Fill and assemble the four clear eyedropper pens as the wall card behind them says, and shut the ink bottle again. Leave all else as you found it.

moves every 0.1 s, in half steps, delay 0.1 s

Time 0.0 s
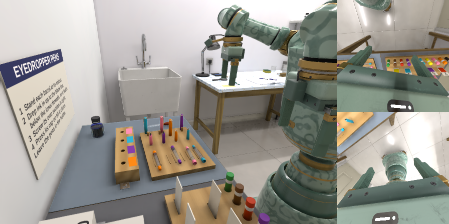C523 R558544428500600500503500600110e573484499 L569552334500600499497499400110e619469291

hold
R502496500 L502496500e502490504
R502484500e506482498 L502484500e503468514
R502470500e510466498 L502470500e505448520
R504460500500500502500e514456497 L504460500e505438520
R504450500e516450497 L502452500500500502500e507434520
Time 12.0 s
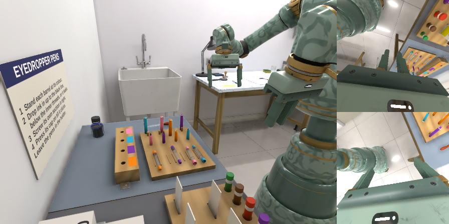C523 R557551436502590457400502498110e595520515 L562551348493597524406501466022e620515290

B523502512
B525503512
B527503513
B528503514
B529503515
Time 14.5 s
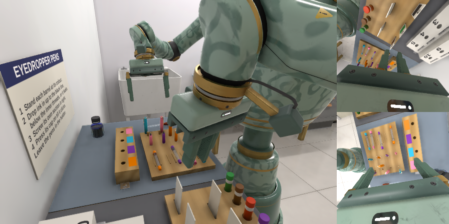C523 R483551396513590459404502473110e501520483 L510551313487597522417501444022e581515272

B506501503
hold
hold
hold
hold
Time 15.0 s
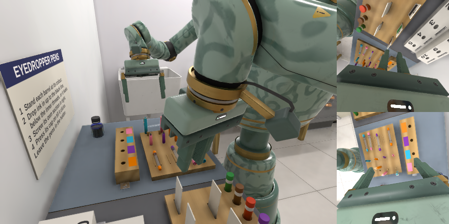C523 R481551395513590459404502472110e499520482 L509551311487597522418501443022e580515271

hold
R507520478500500500460
R516544455500500500460
R523560439500500502460
R525568431500500502460
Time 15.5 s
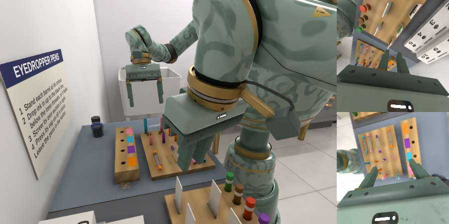C523 R483557388513590459404502472070e501525475 L509551311487597522418501443022e580515271

R526572427500500502460
R523572429500500502489
R521566443e531536445
R514554463
R507530482500502504500
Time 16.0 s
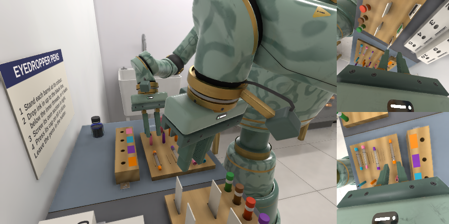C523 R490576371513591460404501472022e508535460 L509551311487597522418501443022e580515271

hold
hold
hold
hold
R498518500
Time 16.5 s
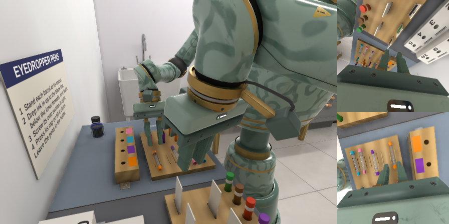C523 R490579369511591460404500473022e508535459 L509551311487597522418501443022e580515271

R498534500
R498536498
R500532500
R500518500
R500504500
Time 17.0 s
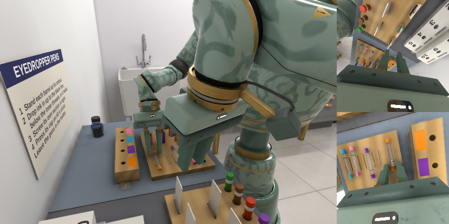C523 R489587369511591460404500473022e511537458 L509551311487597522418501443022e580515271

hold
hold
hold
R502500500500500500478
hold
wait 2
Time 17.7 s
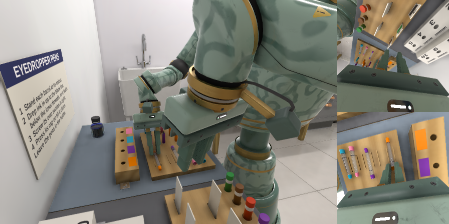C523 R489587369511591460404500473011e511537458 L509551311487597522418501443022e580515271

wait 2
R500496500
R500476500500498502500
R498456502500494508500
R494452502499482530500
R492454500497466552500
R490456498501460560500
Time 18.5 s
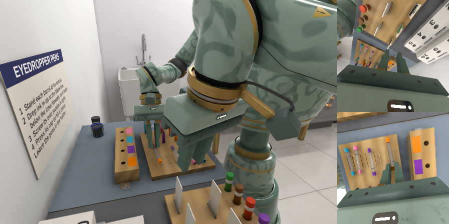C523 R488578369501591459408484463011e509535461 L509551311487597522418501443022e580515271

R486460495505460562500
R482464491511462561500
R481468487515462561500
R477472479521462561500
R473476475525466561500
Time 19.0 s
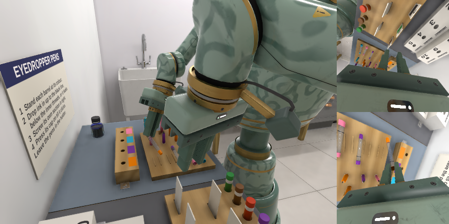C523 R484568367463584461451447431011e505533459 L509551311487597522418501443022e580515271

R469480472529468559500
R469480470533470560500
R469480468537472558500
R469480468539476556500
R471478471543478556500
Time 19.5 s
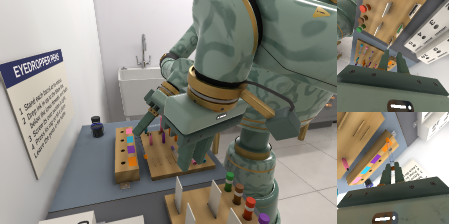C523 R476563359431565469503460409011e500528445 L509551311487597522418501443022e580515271

R473480471545482554500
R477490477538488542500
R485500483529492529500
R492500492517496517500
hold
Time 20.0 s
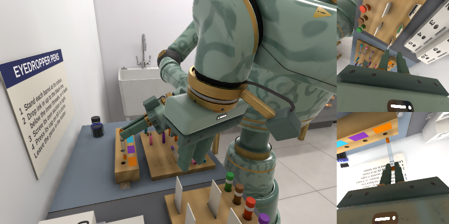C523 R469560352412542478524499403011e500525434 L509551311487597522418501443022e580515271

hold
hold
hold
R500508500
R500514502
R500514502
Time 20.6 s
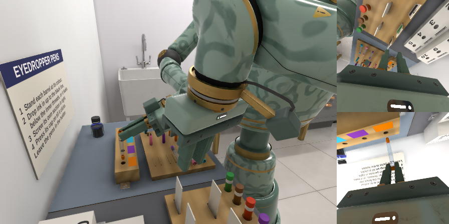C523 R469561352412542478524500403011e500525433 L509551311487597522418501443022e580515271

R500514502
R500516500
R500516500
R500520500
R502524500
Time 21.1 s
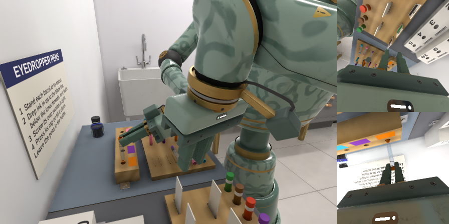C523 R469566352412542478524500403011e501526433 L509551311487597522418501443022e580515271

R502526500
R500522500
R500514500
hold
hold
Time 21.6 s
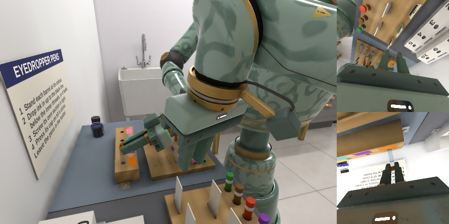C523 R469571352412542478524500403011e503527432 L509551311487597522418501443022e580515271

hold
R502500502500500500510
hold
hold
R500498500
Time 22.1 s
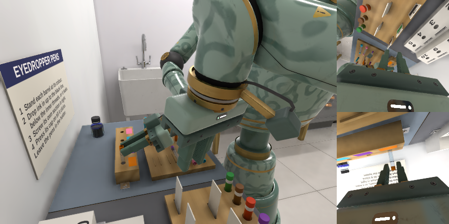C523 R469572352412542478524500403021e503527432 L509551311487597522418501443022e580515271

R512494505498500498500
R533486512494500496500
R545490518483504483500
R543500524464510462500e502514550
R539510528450516448500e499512562
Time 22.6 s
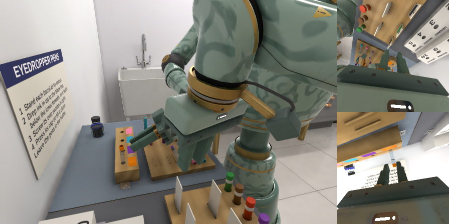C523 R478570356418552474520482404021e504530439 L509551311487597522418501443022e580515271

R536514532451522442500e505514566
R538514532453526438500
R541512530457530436500
R540510532463532436500
R540510532469534436500
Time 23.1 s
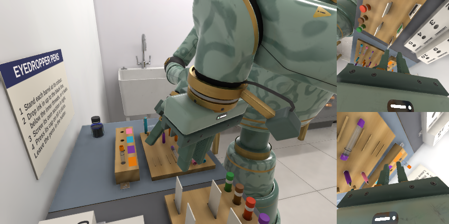C523 R488573364449578463473445421021e508535457 L509551311487597522418501443022e580515271

R538510532473538437500
R540510532477540435500e518508541
R542510534483542433500
R542508534489542431500
R539510530495542432500
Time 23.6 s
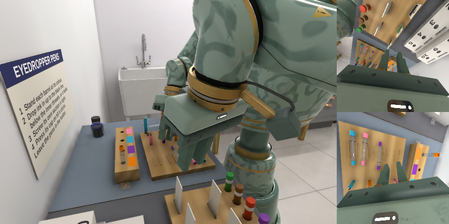C523 R499576374488590459418468453021e513537468 L509551311487597522418501443022e580515271

R531518524501542434500
R519518513502530450500
R508508504501514476500
hold
hold
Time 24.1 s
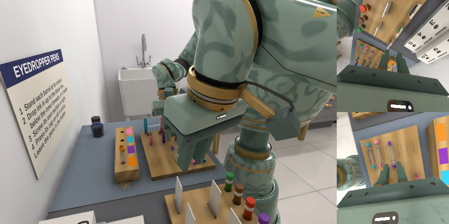C523 R504579377512590459404501473021e514537469 L509551311487597522418501443022e580515271

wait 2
R502516498
R502532498
R502536498
R502532500
R500520500
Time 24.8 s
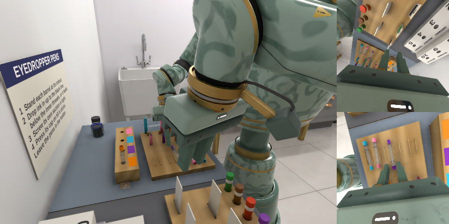C523 R504585376512590459404500473021e516539469 L509551311487597522418501443022e580515271

hold
hold
hold
R502498502500500502479
hold
hold
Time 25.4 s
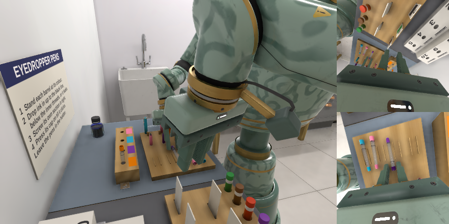C523 R504587376511591459404500473011e517539469 L509551311487597522418501443022e580515271

R500500500
hold
hold
R500488500
R500464500500498502500
R496448500503490518500
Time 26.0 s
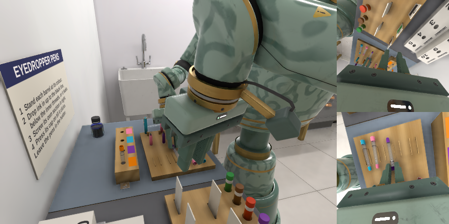C523 R504583376511591459404499473011e516538469 L509551311487597522418501443022e580515271

R492444502508480540500
R488448501513472555500
R482452499517470557500
R470460495521470557500
R458470490525470555500
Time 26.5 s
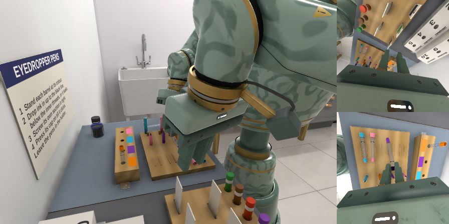C523 R499570376476592469423462448011e509535464 L509551311487597522418501443022e580515271

R449476487529470553500
R443480485533472554500
R441482483536474552500
R441482483540476550500
R443482485544478546500
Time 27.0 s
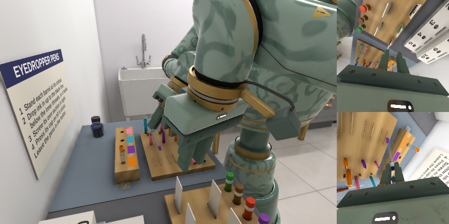C523 R484565372438578486463456418011e503531450 L509551311487597522418501443022e580515271

R443482485546480544500
R443480485548484542500
R443478485552486541500
R453486486546490534500
R463496488537492528500
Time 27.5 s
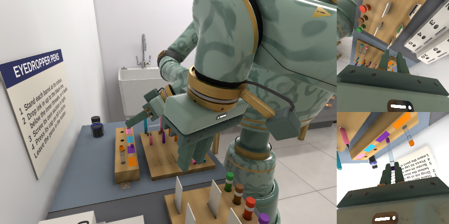C523 R469560368414550506488490401011e499525435 L509551311487597522418501443022e580515271

R476502495525496517500
hold
R500500500
hold
R500500500500500500500
hold
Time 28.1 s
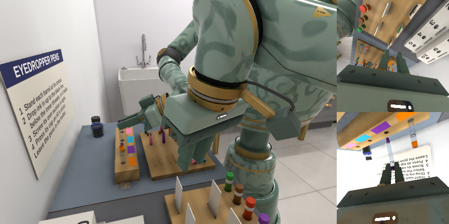C523 R465561367410542509490500401011e499524431 L509551311487597522418501443022e580515271

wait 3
R502504500
R504510498
R502514498
R500516500
R500516500
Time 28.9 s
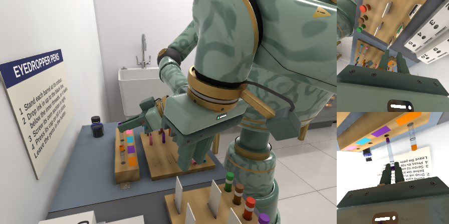C523 R466563367410542509490500401011e500524431 L509551311487597522418501443022e580515271

R500516502
R502520502
R502522500
R500524500
R500522500e500496492
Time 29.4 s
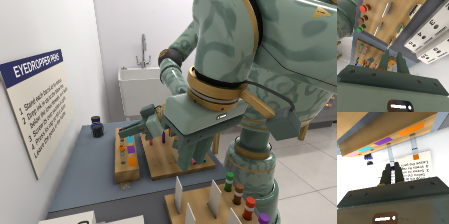C523 R466569367410542509490500401011e501525429 L509551311487597522418501443022e580515271

R500514500
hold
hold
hold
R502500502500500500513
hold
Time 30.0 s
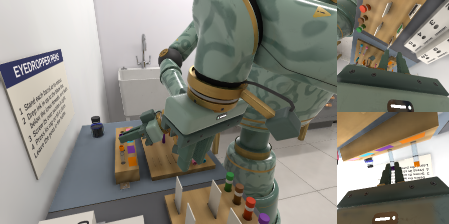C523 R466571367410543509490500401011e501524429 L509551311487597522418501443022e580515271

hold
R500498500
R510494500498500500500 L503506514502502500500
R530484503496500498500 L508518536504508500500
R535480526483506489500 L513530561504514502500
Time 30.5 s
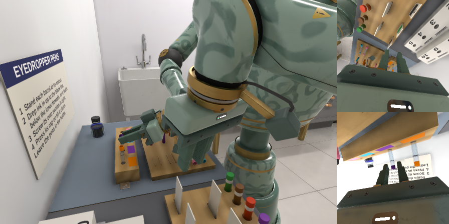C523 R467570367410543509490499401024e502525430 L509552313487597523417502445022e580517272

R523480557459514478500 L516538579506518504500
R510480583445520469500 L518544587508520502500e502556546
R504478592442526465500e484500627 L518546589508520502500e503558554
R504478590444530463500e494492624 L518546589508518504500
R506478588446534461500e504486620 L518544587508518504500
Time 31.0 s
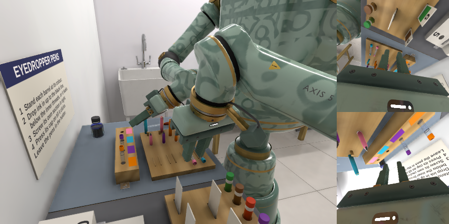C523 R472564385425566499469464412024e499527460 L514564335489594531408503460022e581531285

R508478590450536460500e510480619 L520544587508520504500
R508478592454540458500e514470619 L520546589510520506500
R508478592458542454500e519460613 L516544577508518506500
R508476590460544452500e521448611 L511540555506514504500
R508474590464546452500 L507530530504510502500
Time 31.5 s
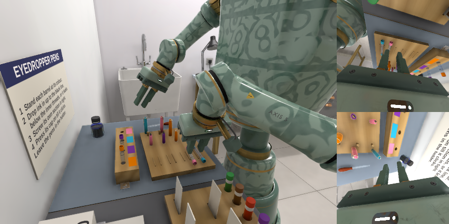C523 R474558409454588487426454451024e504518491 L518577358492591540403501478022e584541300

R508472592468548450500 L504514510502504502500
R510474591474548451500 L502502502
R510474589478548449500
R506474574484542455500
R503478554490532467500
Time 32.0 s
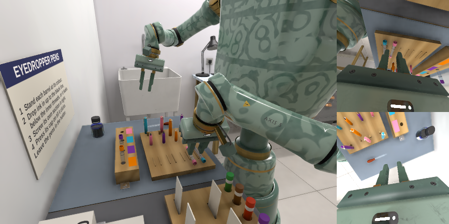C523 R476551434488596477401487498024e512499514 L519580360492591541402500480022e584542301

R502486532495518480500
R501494514498508492500
R500498504500502498500
hold
hold
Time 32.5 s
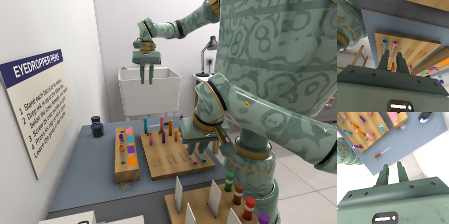C523 R477549440497597474400500510024e514495517 L519579360492591541402500480022e584542301

L498518500
L498536500
L500540500
L500532500
L500518500
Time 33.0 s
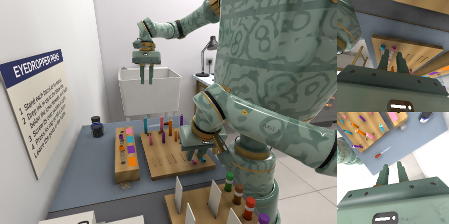C523 R477549440497597474400500510024e514495517 L519587360492591541402500480022e586543303

L500506500500500500500
hold
hold
L500498500500500500478
hold
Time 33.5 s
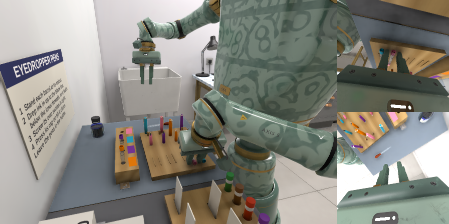C523 R477549440497597474400500510024e514495517 L519588360492591541402500480011e586543303

hold
hold
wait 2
L500486500500502502500
L500462500500504504500
L498436498495514518500e497492484
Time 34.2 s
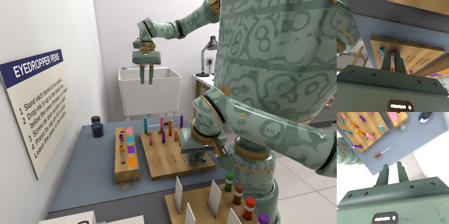C523 R477549440497597474400500510024e514495517 L518584360491591541402498482011e585542302

L494416498486530539500e503490480
L482412505477540555500e497492488
L465424516471544559500e480500503
L442448531467546558500e461512522
L422472544463544558500
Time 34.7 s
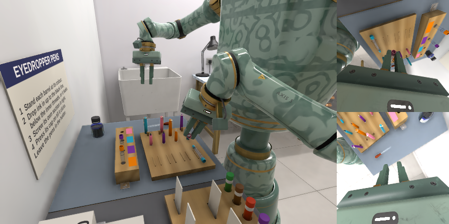C523 R477549440497597474400500510024e514495517 L510564364462587530414455523011e581542301

L411486554457542554500
L409490558453540552500
L409492558452536550500
L409492556448534548500
L409492556442532545500
